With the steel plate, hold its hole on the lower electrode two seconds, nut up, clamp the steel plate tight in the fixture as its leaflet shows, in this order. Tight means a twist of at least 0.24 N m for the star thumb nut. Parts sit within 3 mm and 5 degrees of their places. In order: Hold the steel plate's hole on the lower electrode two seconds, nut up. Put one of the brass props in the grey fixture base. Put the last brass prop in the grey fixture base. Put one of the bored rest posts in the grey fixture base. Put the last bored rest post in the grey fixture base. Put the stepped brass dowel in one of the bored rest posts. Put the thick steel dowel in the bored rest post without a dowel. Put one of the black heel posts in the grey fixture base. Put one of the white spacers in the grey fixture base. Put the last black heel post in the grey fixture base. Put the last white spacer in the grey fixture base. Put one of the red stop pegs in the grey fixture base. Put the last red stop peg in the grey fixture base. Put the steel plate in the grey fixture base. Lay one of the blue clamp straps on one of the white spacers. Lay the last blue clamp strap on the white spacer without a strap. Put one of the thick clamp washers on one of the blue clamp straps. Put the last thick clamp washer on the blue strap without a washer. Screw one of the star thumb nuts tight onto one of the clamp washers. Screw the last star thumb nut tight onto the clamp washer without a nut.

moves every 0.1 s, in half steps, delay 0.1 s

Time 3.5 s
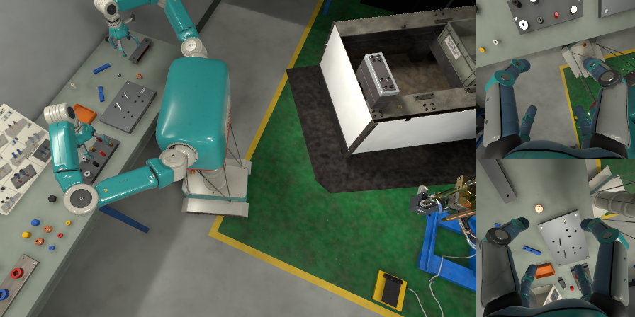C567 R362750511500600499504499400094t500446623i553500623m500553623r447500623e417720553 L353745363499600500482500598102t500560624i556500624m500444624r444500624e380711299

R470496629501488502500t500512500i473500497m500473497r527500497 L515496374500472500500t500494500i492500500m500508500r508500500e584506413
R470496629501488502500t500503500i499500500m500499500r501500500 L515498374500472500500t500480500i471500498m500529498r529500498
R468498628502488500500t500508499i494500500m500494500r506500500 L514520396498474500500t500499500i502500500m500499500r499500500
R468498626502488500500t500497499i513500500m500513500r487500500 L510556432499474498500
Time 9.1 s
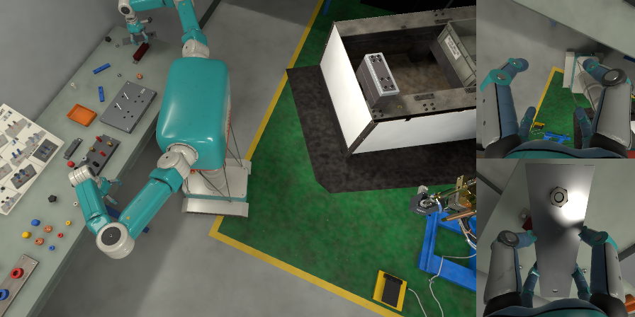C567 R360791558500600500442500419054t500465623i534500622m500532622r469500622e434730560 L357788333500600500432500574099t500556623i557500623m500444623r444500623e401725277

R546482480500574500500i493499499m501495499r504499499
R548488480500574500500i494499499m501495499r504499499
R548490478498572500500i494499499m501495499r504498499
R548492478498572500500i494498499m501496499r503498499
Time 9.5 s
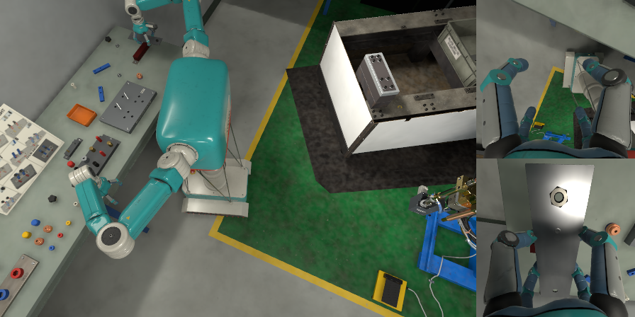C567 R370789554499600501407500462054t500465623i534500622m500532622r469500622e443723560 L357788333500600500432500574099t500556623i557500623m500444623r444500623e401725277

R548492478500574498500i494498499m501496499r503498499
R548494478500574498500i494498499m501496499r503498499
R546496480500574500500i494498499m501496500r503498500
R546496480500574500500i494498499m502496500r503498500
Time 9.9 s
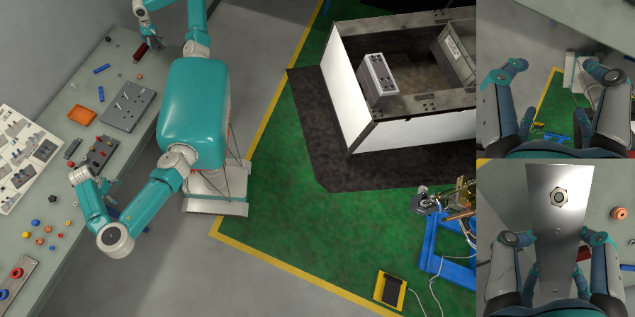C567 R382788549500600501403499524054t500465623i534500622m500532622r469500622e451716558 L357788333500600500432500574099t500556623i557500623m500444623r444500623e401725277

R548496478498574500500i494498499m502496500r503498500
R548496478500572500500i494498499m502495499r504498499
R548496478500572500500i494498499m502495499r504498499
R548496478500574500500i494498499m502495499r504498499
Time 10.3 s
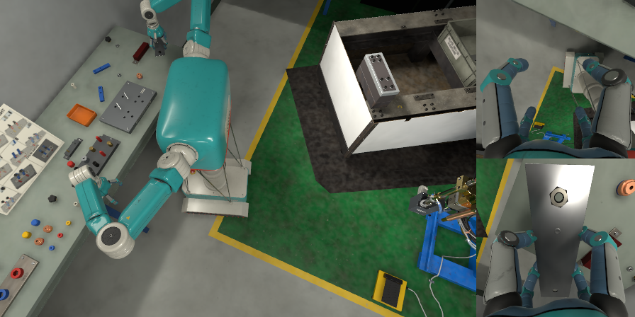C567 R392789544500600500430499572054t500465623i534500622m500532622r469500622e459709555 L357788333500600500432500574099t500556623i557500623m500444623r444500623e401725277

R548494478500574500500i494498499m502496499r503498500e533474481
R546496478498572500500i494498499m502496499r503498500
R541496481498566500500i494498499m502496499r503498500
R534496485500554498500i494498499m502496499r504498499
